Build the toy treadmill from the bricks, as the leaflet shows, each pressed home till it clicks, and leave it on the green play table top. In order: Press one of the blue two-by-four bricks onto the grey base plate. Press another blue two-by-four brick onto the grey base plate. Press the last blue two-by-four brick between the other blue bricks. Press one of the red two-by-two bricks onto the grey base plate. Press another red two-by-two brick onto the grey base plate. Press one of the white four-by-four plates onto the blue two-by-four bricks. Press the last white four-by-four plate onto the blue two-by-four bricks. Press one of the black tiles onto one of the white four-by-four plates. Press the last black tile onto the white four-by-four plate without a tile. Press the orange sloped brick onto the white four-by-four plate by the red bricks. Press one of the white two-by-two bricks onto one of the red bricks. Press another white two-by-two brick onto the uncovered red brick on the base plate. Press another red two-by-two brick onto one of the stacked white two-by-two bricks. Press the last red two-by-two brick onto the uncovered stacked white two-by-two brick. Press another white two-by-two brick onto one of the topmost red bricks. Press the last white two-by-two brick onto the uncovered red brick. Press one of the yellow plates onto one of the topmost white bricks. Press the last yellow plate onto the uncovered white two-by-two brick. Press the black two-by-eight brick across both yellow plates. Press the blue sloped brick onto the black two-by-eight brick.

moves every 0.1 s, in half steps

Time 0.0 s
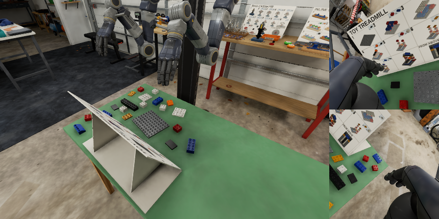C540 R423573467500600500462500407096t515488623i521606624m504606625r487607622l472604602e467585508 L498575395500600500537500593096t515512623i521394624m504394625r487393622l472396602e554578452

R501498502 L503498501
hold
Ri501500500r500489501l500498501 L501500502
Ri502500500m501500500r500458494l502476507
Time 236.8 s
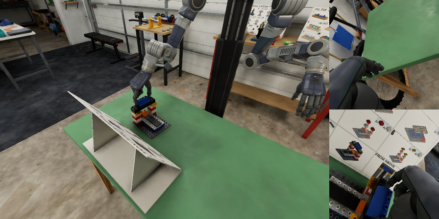C540 R470610400499600501428500431038t514512624i514583625m506545563r490543556l478542551e502586490 L640608381500600500538500593096t515512623i521394624m504394625r487393622l472396602e628591468

R505536506503500495500
R503534508
hold
hold
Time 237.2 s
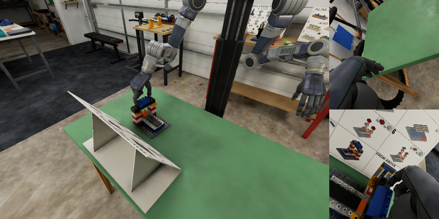C540 R470610400500600500428500431037t514512624i514584625m506545563r490543556l478542551e503587490 L640608382500600500538500593096t515512623i521394624m504394625r487393622l472396602e628591468

R501516502503500498500t502528495i503471495
R500502500502500499500t501510500i501490500
R500500500t500499500i500501500
R498498501t500499500i500502500
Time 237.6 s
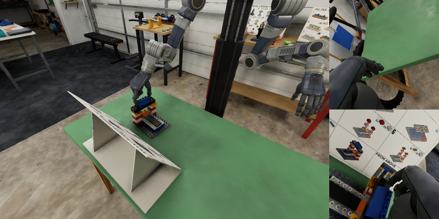C540 R470610400500600501428501431040t514509624i514584625m506545563r490543556l478542551e502587490 L639608381500600500538500593096t515512623i521394624m504394625r487393622l472396602e628592468

R501478502t500498500i500504500
R502458506t500497500i500504500
R504454528500498503500t500488500i500511500m500499505r500498504l501498503
R508460555500494500500t501486500i501511501m500498507r500499503l501497504e511506530
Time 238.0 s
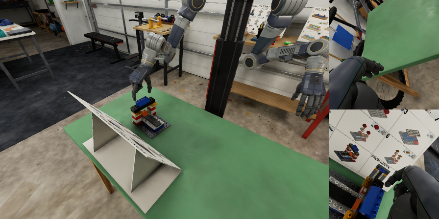C540 R470602403500600501429500430054t514501624i514595625m506544566r490542558l478541553e501586490 L639608381500600500538500593096t515512623i521394624m504394625r487393622l472396602e628592468

R512466590500492500500i501508500m500498508r500498506l500499504e537518550
R513472617500490500500t501496500m500500506r500500504l500499503
R516478630502486499500m500501504r500500504
R516482630502486499500r500500502l501500502
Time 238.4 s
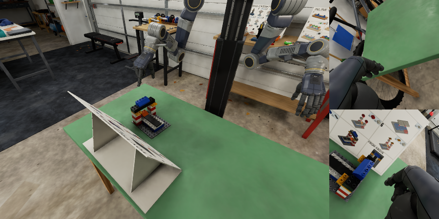C540 R473597428500600501435500424061t515494624i515595627m506544573r490541563l478539557e516592501 L639608382500600500538500593096t515512623i521394624m504394625r487393622l472396602e628591468

R515488616502488499500t500501500m500500501r500500502l501500502
R513496597502492499500m500500501r500500502
R510502574503494500500l500500502
R507506551r500499501
